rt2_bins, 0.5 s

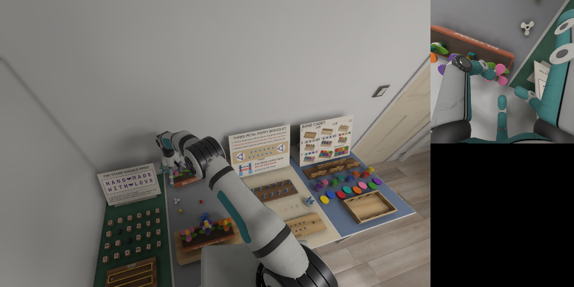R 636 395 151, 0 0 -100, 25 97 0, 47, tips 0 -32 132, 112 -37 129, 19 25 133, -19 26 133, -112 -36 130. Base. Camera 25 186 1009, 69 -4 -73, -5 -100 0

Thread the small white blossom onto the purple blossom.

0 55 126 117 129 127 77 179 128 128 128 128 128 128 128 128 128 128 128 128 128 128 128 128 128 128
